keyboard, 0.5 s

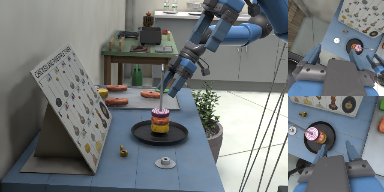R 90 353 1218, -52 81 -26, -45 0 89, 62. L 149 136 902, -45 88 -11, -24 0 97, 94. Base. Camera 474, 1 30 96, 100 -3 0

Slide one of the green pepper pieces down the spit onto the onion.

R> d3 f8 w114 e9 x3
